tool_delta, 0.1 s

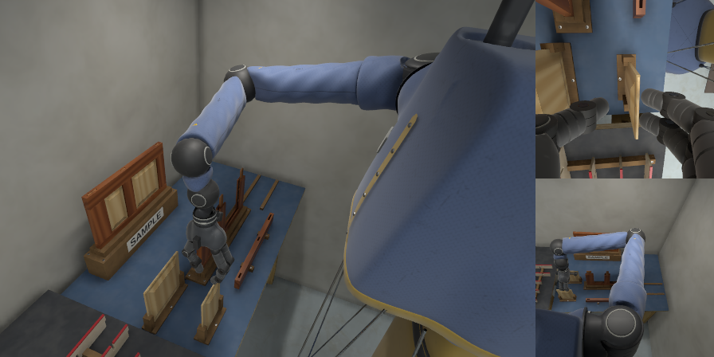R -88 750 585, 6 99 -8, 92 -9 -39, 36, tips 0 -30 176, 15 28 178, -15 29 178. Base. Camera 972, 6 58 81, 99 -11 0

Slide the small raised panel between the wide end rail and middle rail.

R499499505509506492501t500500500i500500500m500500501 B500500500
